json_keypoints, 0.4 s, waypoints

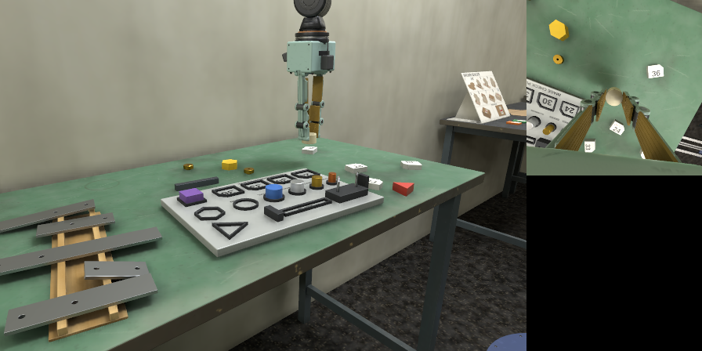R 442 -671 952, -2 -1 -100, -98 -20 2, 40. Base. Camera 1178 78 1153, -58 -76 -31, -80 61 0
{"arm": {"points": [444.3, -670.5, 1072.1, 471.9, -665.0, 951.6, 412.7, -677.1, 952.6]}, "base": [0.0, 0.0, 0.000]}

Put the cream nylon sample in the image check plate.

{"arm": {"points": [575.9, -602.1, 1071.1, 599.6, -597.0, 951.1, 551.9, -606.8, 951.1]}}
